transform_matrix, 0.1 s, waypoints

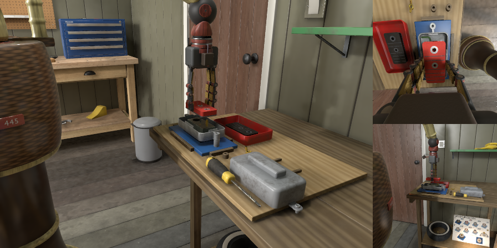R 420 486 138, -1 0 -100, -36 -93 1, 55. Base. Camera 956 -170 377, -63 69 -34, 74 67 0
matrix: 0.932 -0.361 -0.008 0.420 -0.361 -0.932 -0.004 0.486 -0.006 0.006 -1.000 0.138; gripper: 0.055
base: 0.000 0.000 0.000

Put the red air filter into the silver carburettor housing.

matrix: 0.934 -0.356 -0.005 0.420 -0.356 -0.934 -0.003 0.488 -0.004 0.004 -1.000 0.135; gripper: 0.051
